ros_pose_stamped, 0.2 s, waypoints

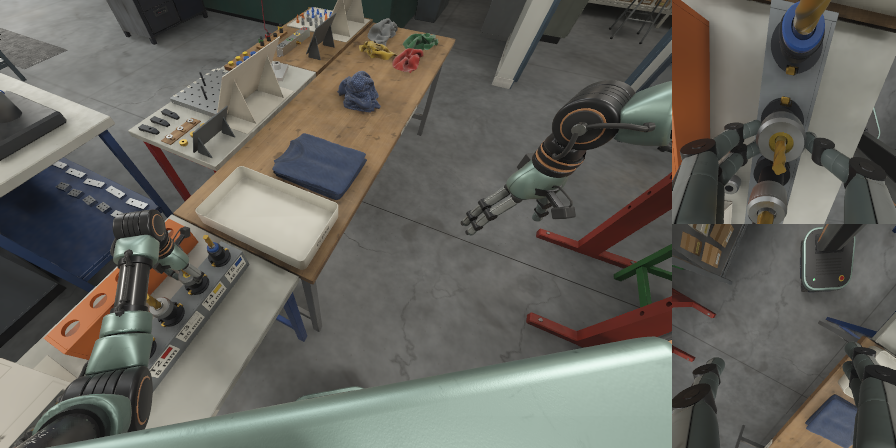R 394 -395 420, 0 0 -100, 0 100 0, 126, tips 0 -75 146, 12 74 147, -12 74 147. L 506 338 162, 0 1 -100, -48 -88 -1, 40, tips 0 28 145, 12 -31 146, -12 -28 146. Base. Camera 123 -10 875, 57 -9 -82, -16 -99 0
right_pose: {position: {x: 0.3935, y: -0.3951, z: 0.4203}, orientation: {x: 0.000, y: -1.000, z: 0.000, w: 0.000}}
right_gripper: {position: 0.1261}
right_thumb: {thumb_x: 0.0000, thumb_y: -0.0749, thumb_z: 0.1456}
right_index: {index_x: 0.0115, index_y: 0.0737, index_z: 0.1467}
right_middle: {middle_x: -0.0115, middle_y: 0.0737, middle_z: 0.1467}
left_pose: {position: {x: 0.5055, y: 0.3375, z: 0.1623}, orientation: {x: -0.969, y: 0.247, z: 0.003, w: 0.003}}
left_gripper: {position: 0.0403}
left_thumb: {thumb_x: 0.0000, thumb_y: 0.0276, thumb_z: 0.1447}
left_index: {index_x: 0.0115, index_y: -0.0312, index_z: 0.1460}
left_middle: {middle_x: -0.0115, middle_y: -0.0285, middle_z: 0.1462}
base: {forward: 0.0000, left: 0.0000, turn_left: 0.000}

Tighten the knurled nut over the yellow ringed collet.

right_pose: {position: {x: 0.3940, y: -0.3959, z: 0.4197}, orientation: {x: 0.000, y: -1.000, z: -0.001, w: 0.001}}
right_index: {index_x: 0.0115, index_y: 0.0736, index_z: 0.1468}
right_middle: {middle_x: -0.0115, middle_y: 0.0736, middle_z: 0.1468}
left_pose: {position: {x: 0.5072, y: 0.3352, z: 0.1634}, orientation: {x: -0.887, y: 0.462, z: 0.002, w: 0.000}}
left_gripper: {position: 0.0255}
left_thumb: {thumb_x: 0.0000, thumb_y: -0.0015, thumb_z: 0.1327}
left_index: {index_x: 0.0115, index_y: -0.0072, index_z: 0.1390}
left_middle: {middle_x: -0.0115, middle_y: -0.0034, middle_z: 0.1381}
base: {forward: 0.0000, left: -0.0001, turn_left: 0.000}
